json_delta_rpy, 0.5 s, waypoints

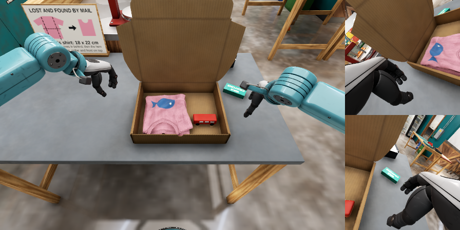R 535 -270 111, 8 15 -98, 87 -50 0, 72, tips 15 3 124, 21 90 125, 4 90 125. L 582 227 144, 0 0 -100, -91 42 0, 32, tips 15 -24 125, 21 -70 126, 4 -70 125. Base. Head 0 52. Camera 142 0 558, 62 0 -79, 0 -100 0

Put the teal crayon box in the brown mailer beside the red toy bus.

{"right": {"position": {"x": 0.1, "y": 0.2, "z": 0.0}, "thumb": {"thumb_x": 0.6, "thumb_y": 0.7, "thumb_z": 0.0}, "index": {"index_x": -0.1, "index_y": -0.4, "index_z": 0.0}, "middle": {"middle_x": 0.1, "middle_y": 0.3, "middle_z": 0.0}}, "left": {"position": {"x": -16.8, "y": 3.2, "z": 0.0}, "thumb": {"thumb_x": 0.1, "thumb_y": 0.1, "thumb_z": 0.0}, "index": {"index_x": 0.0, "index_y": -0.1, "index_z": 0.0}, "middle": {"middle_x": 0.0, "middle_y": -0.5, "middle_z": 0.1}}, "base": {"forward": 14.6, "left": -2.3, "turn_left": 0.0}}
